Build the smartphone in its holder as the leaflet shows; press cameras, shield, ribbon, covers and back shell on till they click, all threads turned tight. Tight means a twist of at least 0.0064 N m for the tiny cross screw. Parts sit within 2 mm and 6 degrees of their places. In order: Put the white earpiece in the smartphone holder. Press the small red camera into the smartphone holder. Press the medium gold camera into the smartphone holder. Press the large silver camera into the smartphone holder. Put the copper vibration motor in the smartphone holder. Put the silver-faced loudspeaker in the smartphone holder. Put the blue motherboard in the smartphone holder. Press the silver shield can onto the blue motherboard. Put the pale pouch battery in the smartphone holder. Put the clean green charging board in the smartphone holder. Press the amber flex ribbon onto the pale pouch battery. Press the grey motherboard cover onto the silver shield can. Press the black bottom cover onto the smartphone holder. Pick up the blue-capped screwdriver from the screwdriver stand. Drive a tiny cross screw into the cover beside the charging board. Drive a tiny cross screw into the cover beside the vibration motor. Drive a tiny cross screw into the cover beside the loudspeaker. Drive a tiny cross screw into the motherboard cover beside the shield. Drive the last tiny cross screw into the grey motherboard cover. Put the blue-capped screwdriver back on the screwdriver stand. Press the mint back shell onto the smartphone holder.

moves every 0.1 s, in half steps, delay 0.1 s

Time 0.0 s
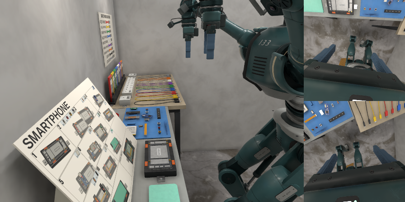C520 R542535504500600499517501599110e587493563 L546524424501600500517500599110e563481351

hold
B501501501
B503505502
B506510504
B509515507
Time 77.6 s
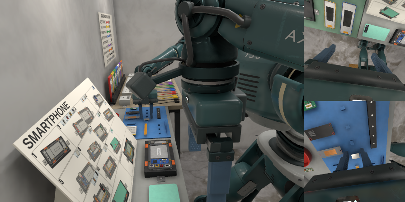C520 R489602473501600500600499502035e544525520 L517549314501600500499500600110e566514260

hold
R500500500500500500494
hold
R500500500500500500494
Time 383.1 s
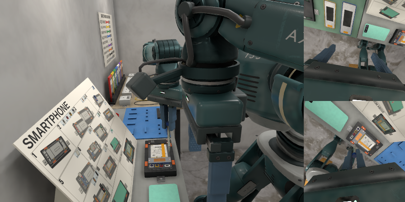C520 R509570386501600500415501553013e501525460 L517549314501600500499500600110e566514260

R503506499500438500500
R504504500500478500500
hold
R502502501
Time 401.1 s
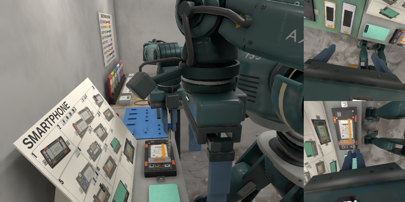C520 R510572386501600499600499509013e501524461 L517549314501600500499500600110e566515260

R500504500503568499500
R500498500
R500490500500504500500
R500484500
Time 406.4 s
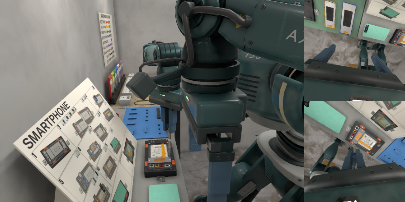C520 R510572386501600500435501576013e501524461 L517549314501600500499500600110e566514260

R502508501500616500500
R502508501501616498500
R499508502501614498500
R499508502500614500500
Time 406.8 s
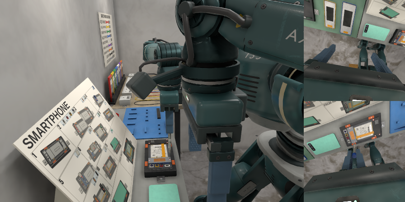C520 R510572386501600500517500599013e501523461 L517549314501600500499500600110e566514260

R501508503500614500500
R502508501500616500500
R502508501501616498500
R502508501501616498500
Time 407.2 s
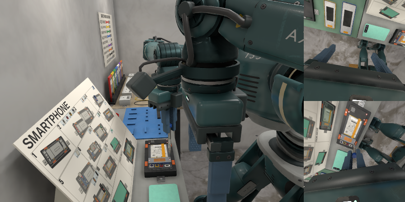C520 R510572386501600499580500561013e501521462 L517549314501600500499500600110e566514260

R500508500501614498500
R502508501501614498500
R502508501500616500500
R501508503500616500500
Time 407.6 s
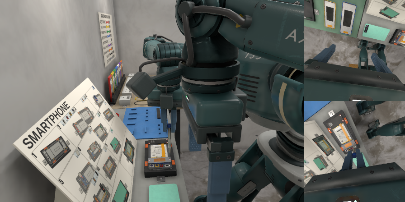C520 R510572386501600499595499467013e502519462 L517549314501600500499500600110e566514260

R499508502501616498500e503482499
R500508500501616498500e502484497
R502508501501616498500e502488497
R502508501501616498500
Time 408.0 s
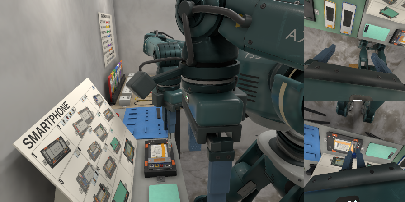C520 R510572386501600499546499411013e502516462 L517549314501600500499500600110e566514260

R502508501501616498500
R502508501501616498500
R502508501500614500500
R502508501501608498500
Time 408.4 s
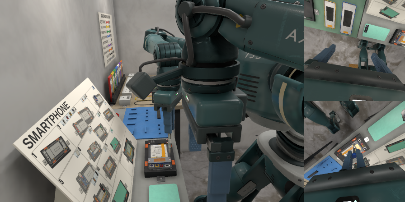C520 R510572386501600499452500412013e503512462 L517549314501600500499500600110e566514260

R499504502501566498500
R500498500501524498500
R500490500
R500484500
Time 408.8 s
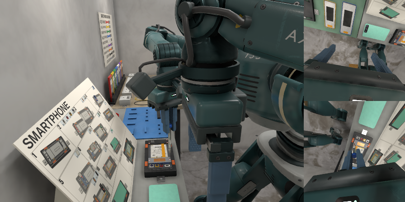C520 R510572386501600499416501447013e503510462 L517549314501600500499500600110e566514260

R500490500
hold
R500500500
hold
R500498500
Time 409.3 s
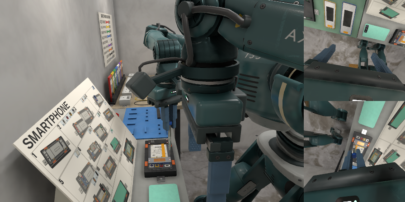C520 R510569386501600500415501447013e504509462 L517549314501600500499500600110e566514260

R500486500
R501472503499498502500
R503460518499478502500
R506456534500452500500
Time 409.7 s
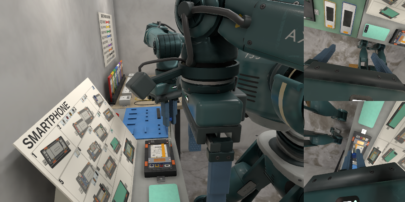C520 R510565387501600499417500445013e504508462 L517549314501600500499500600110e566514260

R509472547503432499500
R508490556502420501500
R503500560500414500500
R498502562501414498500
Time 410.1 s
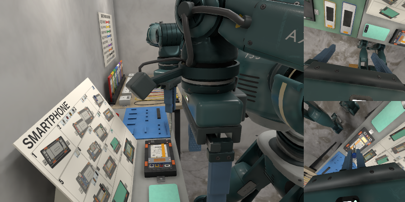C520 R512560398500600499457500410013e506508472 L517549314501600500499500600110e566514260

R488500563501414498500
R477500566500414500500
R466500568500414500500
R457498568500414500500
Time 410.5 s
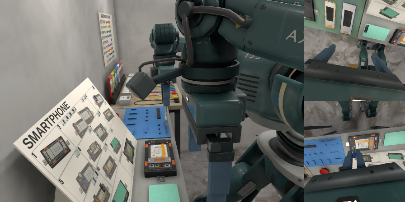C520 R509560411501600499514499401013e510514486 L517549314501600500499500600110e566514260

R447500569502412501500e531520553
R440500569502412501500e531514546
R436500564500414500500
R435498559500414500500
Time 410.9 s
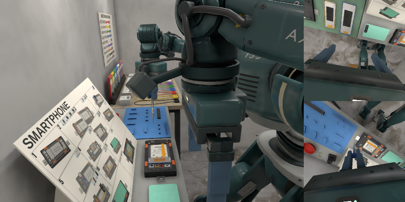C520 R496560428501600500577499436013e517519498 L517549314501600500499500600110e566514260

R434498551500412500500
R432498543500412500500
R434500533501414503500
R434500524501412503500
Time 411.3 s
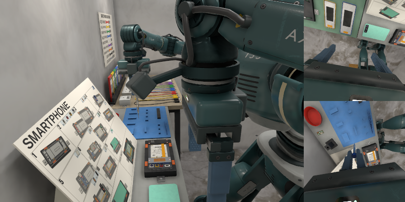C520 R481560439502600499600498497013e520523501 L517549314501600500499500600110e566514260

R434498516500412500500
R433498511500412500500
R437500504499414502500
R436500501499414502500e479490469
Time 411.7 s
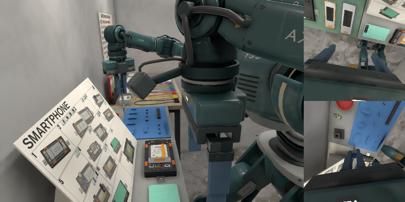C520 R466560442502600500581499559013e516524497 L517549314501600500499500600110e566514260

R436498499499414502500
R434498498501412503500
R437500497501416503500
R445502498499426502500
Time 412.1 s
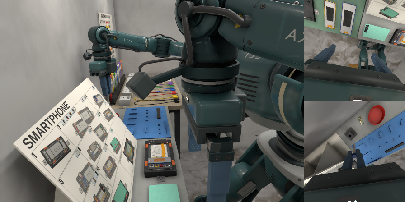C520 R452560442501600500528500596013e511522489 L517549314501600500499500600110e566514260

R466512498500452500500
R485518498502480501500
R496514500501494503500
hold
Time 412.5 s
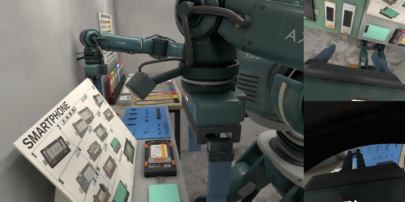C520 R446563442501600500499500600013e507522482 L517549314501600500499500600110e566514260

hold
hold
R501510498
R501524498499500502500
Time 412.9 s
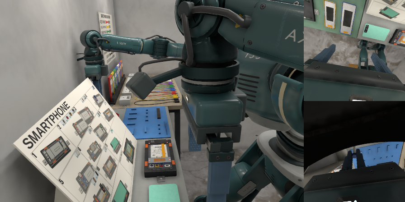C520 R446563442500600500498500600013e508522483 L517549314501600500499500600110e566514260

R500538500
R500544500
R500546500
R500546500
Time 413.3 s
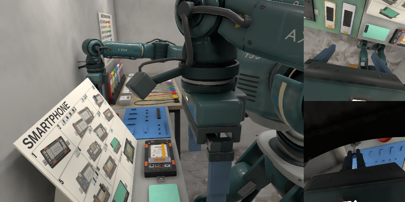C520 R446570442500600499498501600013e508526484 L517549314501600500499500600110e566514260

R500534500
R500518500
R499510502
hold
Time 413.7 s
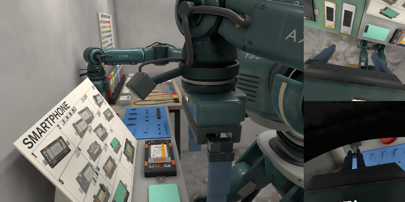C520 R446578442500600499498501600013e508529485 L517549314501600500499500600110e566514260

hold
hold
R500500500500502500519 L497508510500512500480
L491518518500528500500
L485532533500548500500
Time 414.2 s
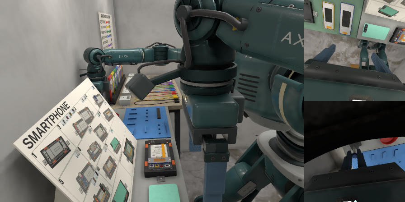C520 R446578442500600499499501600021e508530485 L517550315501600500506500600106e566514261

L478544548500566500500
L476550556500576500500
R500498500 L475552557500582500500
R500484500 L475554557500584500500
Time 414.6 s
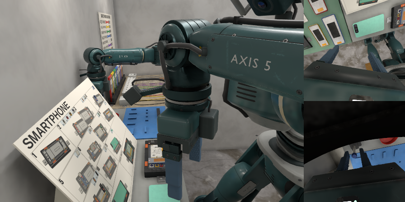C520 R446578442500600499499501600032e508530485 L512560326501600499554500584090e557510264

R502466501500500500503 L475554557500582500500e437484532
R508446502 L475552557502582501500e436488536
R520436510500500500518 L475556557502580501500e435498538
R549454527 L477568549502570501500
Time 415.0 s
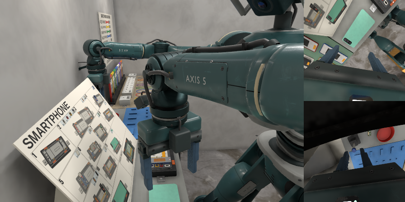C520 R447569442499600499499501600039e509526485 L507572339501600499594499535090e542507271

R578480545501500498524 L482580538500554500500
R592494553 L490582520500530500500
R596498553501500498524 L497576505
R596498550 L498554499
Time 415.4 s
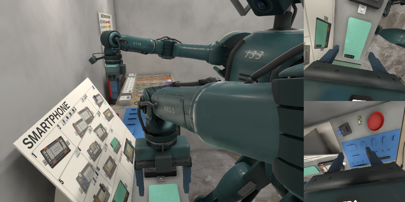C520 R461564451499600500499500600068e518525499 L504587346502600499600498502090e530512278

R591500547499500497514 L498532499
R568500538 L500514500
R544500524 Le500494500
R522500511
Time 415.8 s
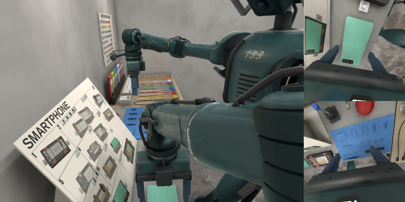C520 R480564461500600499499501600090e532526513 L504596346502600500600498502090e528516279

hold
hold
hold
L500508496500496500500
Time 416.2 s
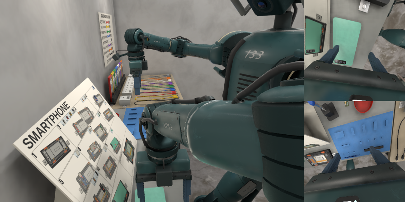C520 R483564462500600499499501600090e534527514 L504596345501600500600499502090e528515279

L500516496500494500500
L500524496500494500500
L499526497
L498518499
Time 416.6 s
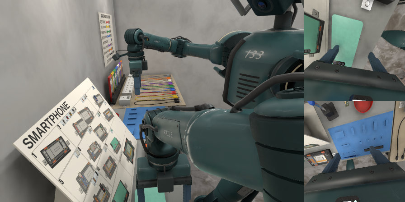C520 R483564462501600499499501600090e534527514 L504600345502600500600498506090e528517279

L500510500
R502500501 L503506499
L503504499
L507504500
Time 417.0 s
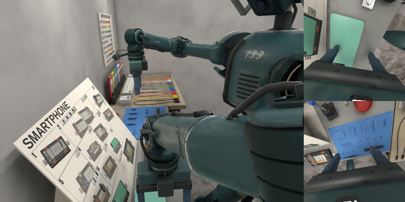C520 R483564462501600499499501600090e534527514 L504602345501600500600499506090e527518279

L512504500500500500500
L516504500
L516504500
L516504500
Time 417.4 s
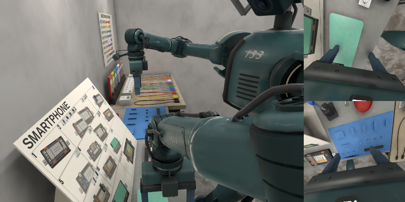C520 R483564462501600499499501600090e534527514 L506602345500600500600500506090e528518278

L516502500
L509494501
L498486499
L478484498
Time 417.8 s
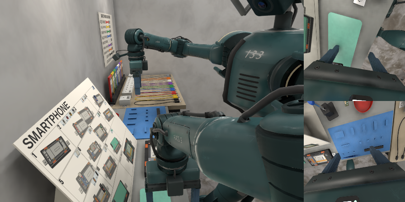C520 R483564462501600499499501600090e534527514 L509601345501600500600499506090e529518277

L460488497
L462492498
L473494498e494492506
L487496499e497492505
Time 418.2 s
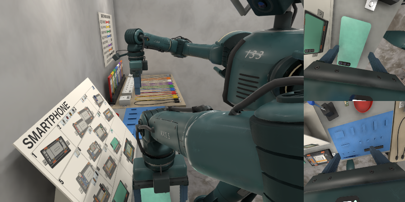C520 R483564462501600499499501600090e534527514 L501599344501600500600499506090e528517278

hold
hold
L500500500
L500502500
L495514501
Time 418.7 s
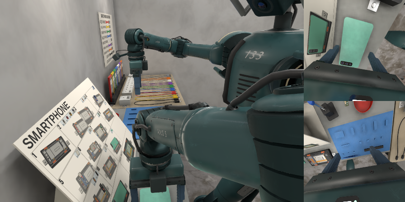C520 R483564462501600499499501600090e534527514 L500598344501600500600499506090e528516279

L490526501
L493524500
L498516499
L500508500
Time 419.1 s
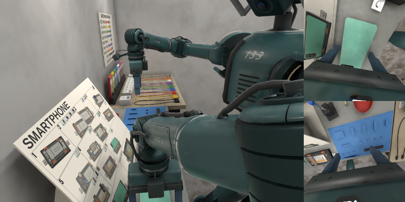C520 R483564462501600499499501600090e534527514 L499602344501600500600499506090e526518280

hold
hold
L501500498500502500460
L501500498500502500460
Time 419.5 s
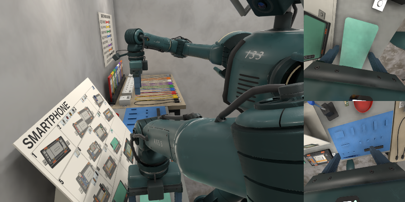C520 R483564462501600499499501600090e534527514 L499603344501600500600499506090e526519280

L500500500500500500460
L500500500500498500460
L500500500500500500490
L500500500500500500490
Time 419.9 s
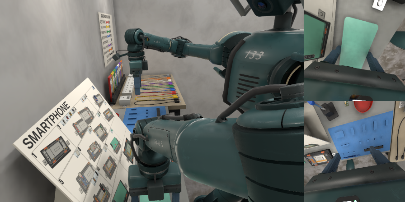C520 R483564462501600499499501600090e534527514 L499603344501600500600499506078e526519280

L500500500500500500490
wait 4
L502488501
L502474501
L500450504
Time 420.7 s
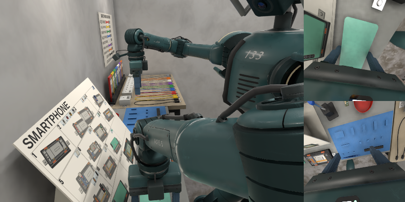C520 R483564462501600499499501600090e534527514 L499603344501600500600499506078e526519280

L500434512e505466503
L502444543e481464528
L504464579500502500500e452474560
L503484600e438482580
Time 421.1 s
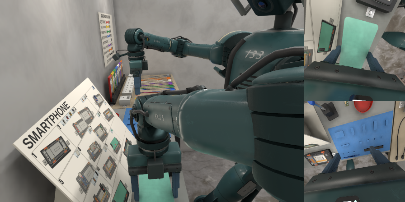C520 R483563462500600499499501600090e534527514 L499591349501600500600499506078e526512282

L505496605500502500500
L507500605
L506500604502502501500
L506500604502504501500e462496591
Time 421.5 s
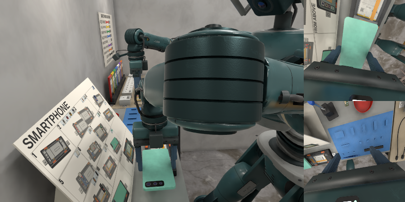C520 R483564462501600499499501600090e534527514 L501589371501600499600499504078e512510301

L505502601
L505508589
L503518572503502499500
L501524540
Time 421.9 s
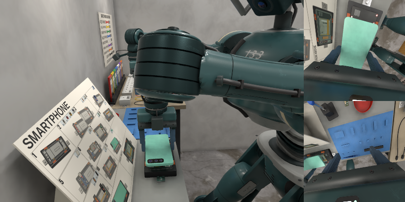C520 R483564462501600499499501600090e534527514 L502589393501600499600499502078e505511322

L500524512
L500516500
hold
hold
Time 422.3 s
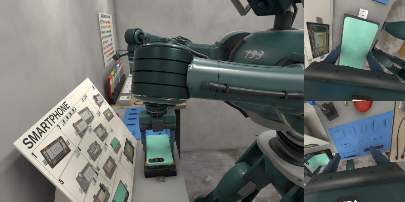C520 R483564462501600499499501600090e534527514 L503594399501600500600499502078e504514327

hold
L500508500
L500518500500502500500
L500518500
